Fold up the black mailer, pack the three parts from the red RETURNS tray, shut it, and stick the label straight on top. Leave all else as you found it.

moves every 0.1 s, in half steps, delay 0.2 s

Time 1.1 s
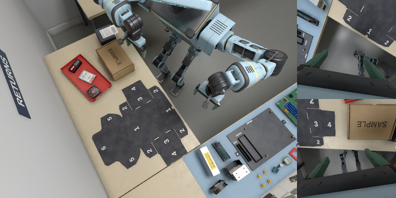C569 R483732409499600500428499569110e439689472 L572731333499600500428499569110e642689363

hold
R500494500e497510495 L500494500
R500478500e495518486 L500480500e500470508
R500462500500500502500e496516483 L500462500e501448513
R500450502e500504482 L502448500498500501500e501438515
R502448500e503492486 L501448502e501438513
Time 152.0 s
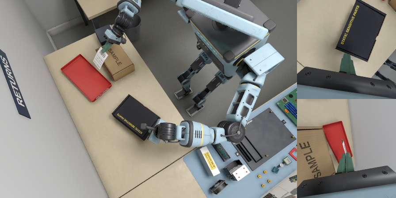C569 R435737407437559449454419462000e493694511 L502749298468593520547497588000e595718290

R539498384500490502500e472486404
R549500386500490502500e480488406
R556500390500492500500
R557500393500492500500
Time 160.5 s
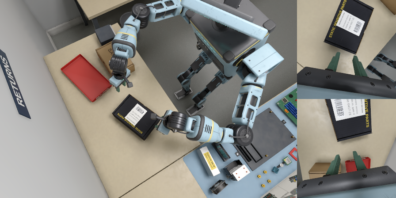C569 R462748357491599489439486422040e490694438 L514746308468593520548497587040e604720287

L502500500
R500500500
hold
hold
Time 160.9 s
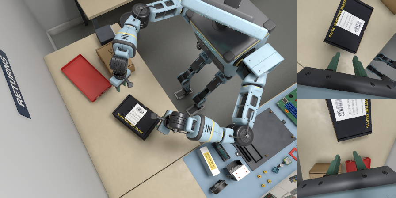C569 R463748357491599489439486422040e490694438 L514746308468593520548497587040e604720287

hold
hold
hold
hold
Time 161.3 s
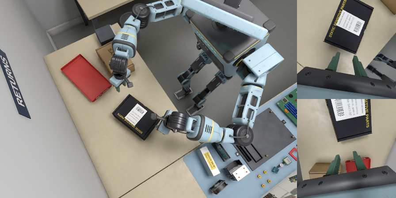C569 R463748357491599489439486422040e490694438 L514746308468593520548497587040e604720287

hold
hold
hold
hold
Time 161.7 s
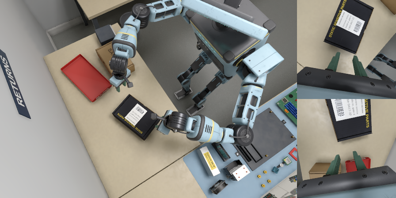C569 R463748357491599489439486422040e490694438 L514746308468593520548497587040e604720287

done
